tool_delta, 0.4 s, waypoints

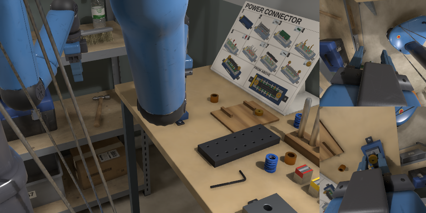R 37 463 869, 0 100 1, -97 0 -25, 32. L -286 439 997, 2 99 11, 21 10 -97, 54. Base. Camera 545, -1 50 87, 100 2 0

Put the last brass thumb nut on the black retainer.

R507476479500500464506 L500500500 B500500500
